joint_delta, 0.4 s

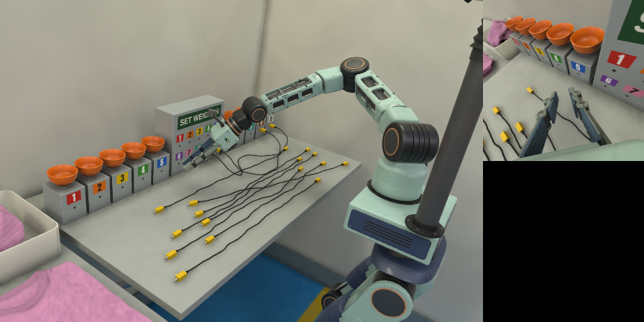R joints 47 74 70 106 -90 22 15, 646 157 922, 48 53 -70, 74 -68 -1, 28. Torso joints 386. Camera -142 1078 1518, 49 -76 -42, -81 -58 11

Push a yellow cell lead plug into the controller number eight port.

R446612582413674616164500 T499
